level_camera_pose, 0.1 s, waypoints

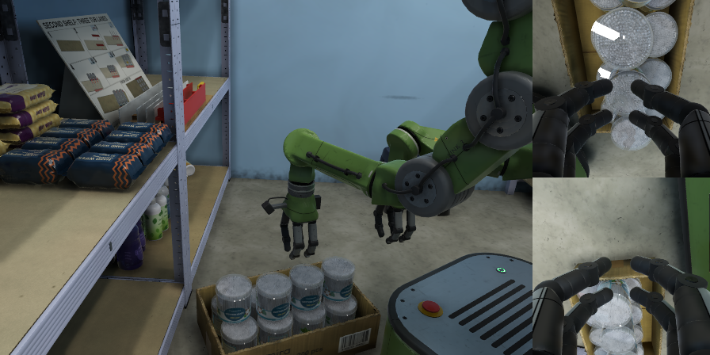R 338 557 966, 0 100 0, 31 0 -95, 18, tips 18 -17 147, 18 17 147, -18 17 146, -18 -17 146. L 91 555 884, 1 100 0, -31 0 95, 17, tips 18 17 146, 18 -16 146, -18 -17 147, -18 17 146. Base. Camera 817, 1 39 92, 100 -3 0
R584639492500600500531500405018t500500500i500500500m500500500r500500500 L523639471501600500469500595017t500500500i500500500m500500500r500500500 B500500500

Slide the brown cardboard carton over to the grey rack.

R585639492500600500531500405019t500499500i500501500r500499502 L523639471500600500468500595018t500501500i500499500 B480621536
